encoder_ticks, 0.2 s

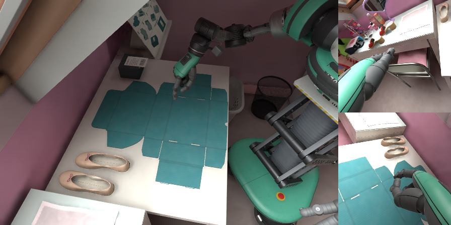R joints 38 46 -13 117 52 -96 37, 500 -240 939, -14 18 -97, 99 -2 -15, 0, tips 33 79 95, 29 110 121, 5 40 64, -10 38 59, -22 38 54. L joints 49 68 -12 124 67 -96 35, 469 306 1056, 0 0 -100, -100 0 0, 28, tips 56 -104 74, 26 -140 101, 4 -154 102, -18 -145 97, -40 -123 85. Torso joints 218. Base. Camera 790 270 1539, -23 -57 -78, -92 40 -2
2483,2567,1896,3380,2637,951,2464,0,33,79,95,29,110,121,5,40,64,-10,38,59,-22,38,54,2607,2817,1916,3455,2811,958,2451,28,56,-104,74,26,-140,101,4,-154,102,-18,-145,97,-40,-123,85,218,0,0,2048

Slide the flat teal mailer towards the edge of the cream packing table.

2359,2577,2009,3363,2644,981,2401,0,33,78,95,29,110,121,5,40,64,-10,38,59,-22,37,55,2608,2817,1916,3456,2811,957,2452,28,56,-104,74,27,-143,98,4,-154,102,-18,-145,98,-40,-123,85,218,0,0,2048
